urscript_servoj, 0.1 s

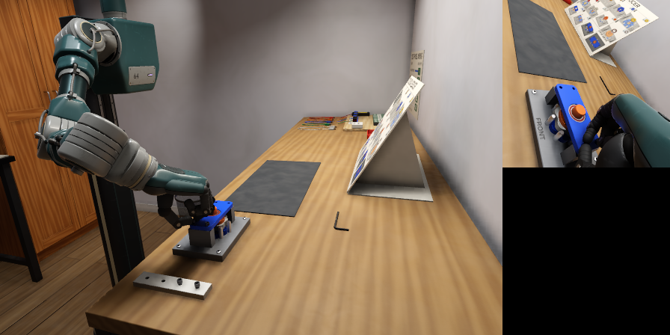R joints 26 39 17 61 71 -90 -75, 541 -444 54, 11 14 -98, 64 74 18, 0, tips 18 37 106, 19 54 108, 7 44 70, -10 41 62, -21 40 56. Torso joints 712. Base. Camera 832 -896 318, -35 89 -30, 94 35 -6
servoj([0.4599, 0.6862, 0.2981, 1.0686, 1.2448, -1.5751, -1.3141])
rq_move(255)
set_thumb([0.018, 0.037, 0.106])
set_index([0.019, 0.054, 0.108])
set_middle([0.007, 0.044, 0.070])
set_ring([-0.010, 0.041, 0.062])
set_little([-0.021, 0.040, 0.056])
set_torso([0.712])
set_base([0.000, 0.000, 0.0000])

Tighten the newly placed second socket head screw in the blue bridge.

servoj([0.4581, 0.6862, 0.2993, 1.0703, 1.2449, -1.5755, -1.3138])
rq_move(253)
set_thumb([0.019, 0.034, 0.106])
set_index([0.018, 0.057, 0.108])
set_base([0.000, 0.000, -0.0002])
